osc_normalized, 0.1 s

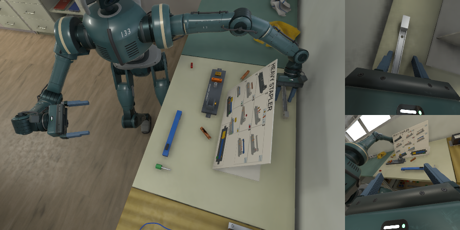R 459 -94 262, -14 97 -20, 98 11 -16, 110. L 306 759 16, 50 -13 -86, -24 -97 0, 52. Base. Camera 800 290 851, -48 -8 -88, 3 99 -11

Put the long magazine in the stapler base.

[0.000, 0.000, 0.000, 0.000, 0.000, 0.000, -1.00, 0.000, 0.000, 0.000, 0.000, 0.000, 0.000, 0.78, 0.000, 0.000, 0.000]
